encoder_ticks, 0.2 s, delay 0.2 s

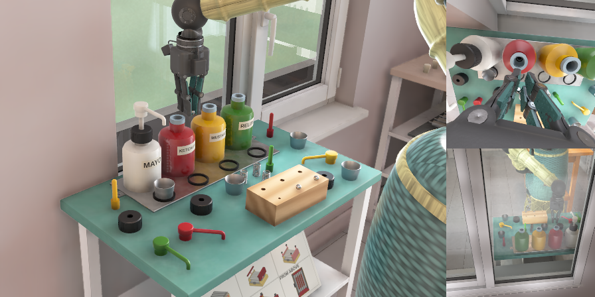R joints 130 10 49 81 -43 -71 48, 806 46 196, -1 0 -100, 0 -100 0, 12. Torso joints 453. Camera -298 719 751, 72 -51 -46, -56 -83 5
3531,2158,2600,2975,1564,1236,2595,12,453

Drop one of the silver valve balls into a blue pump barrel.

3493,2122,2601,2871,1568,1205,2557,9,454
